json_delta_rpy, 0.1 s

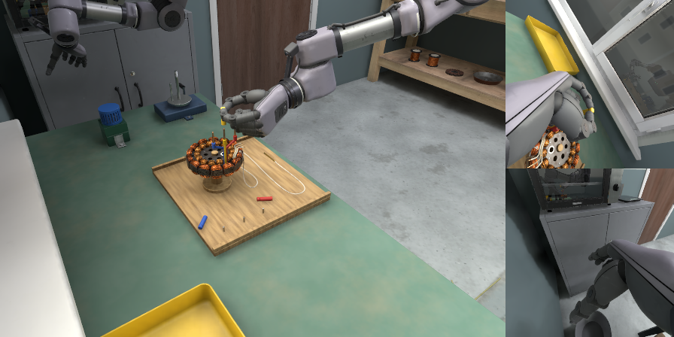R 500 -436 142, 44 -37 -82, -64 -77 0, 96, tips 15 -12 123, 26 105 124, 5 106 125, -16 106 122, -40 102 103. L 310 303 229, 77 -62 -13, -59 -78 24, 0, tips 15 -36 108, 21 -54 109, 5 -45 63, -12 -43 56, -28 -40 51. Base. Camera 614 874 556, -45 -67 -58, -83 56 0

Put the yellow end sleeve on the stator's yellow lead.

{"left": {"position": {"x": 0.0, "y": -0.1, "z": -0.7}, "rotation": {"roll": -0.2, "pitch": 0.2, "yaw": -0.1}, "middle": {"middle_x": 0.0, "middle_y": 0.6, "middle_z": 1.2}, "ring": {"ring_x": 0.0, "ring_y": 0.6, "ring_z": 0.9}}}
